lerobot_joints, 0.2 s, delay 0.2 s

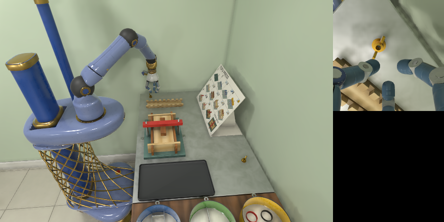R joints -30 52 27 90 -31 45 51, 407 387 60, 0 0 -100, 95 33 0, 27, tips 0 -22 147, 18 11 147, -19 11 147. Torso joints 575. Base. Camera 420 -879 817, 5 80 -60, 100 -8 -2
{"j1.pos": -29.6, "j2.pos": 52.3, "j3.pos": 27.3, "j4.pos": 89.8, "j5.pos": -30.7, "j6.pos": 45.3, "j7.pos": 50.6, "grip.pos": 19, "thumb_x.pos": 0.0, "thumb_y.pos": -21.6, "thumb_z.pos": 146.8, "index_x.pos": 18.4, "index_y.pos": 10.8, "index_z.pos": 146.6, "middle_x.pos": -18.8, "middle_y.pos": 10.7, "middle_z.pos": 146.7, "t1.pos": 574.8, "forward.pos": 0.0, "left.pos": 0.0, "turn_left.pos": 0.0}

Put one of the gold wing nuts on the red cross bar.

{"j1.pos": -30.3, "j2.pos": 53.2, "j3.pos": 26.7, "j4.pos": 90.4, "j5.pos": -30.7, "j6.pos": 43.8, "j7.pos": 51.8, "grip.pos": 19, "thumb_x.pos": 0.0, "thumb_y.pos": -21.6, "thumb_z.pos": 146.9, "index_x.pos": 18.6, "index_y.pos": 11.0, "index_z.pos": 146.7, "middle_x.pos": -19.1, "middle_y.pos": 10.9, "middle_z.pos": 146.8, "t1.pos": 574.8, "forward.pos": 0.2, "left.pos": 0.1, "turn_left.pos": 0.0}
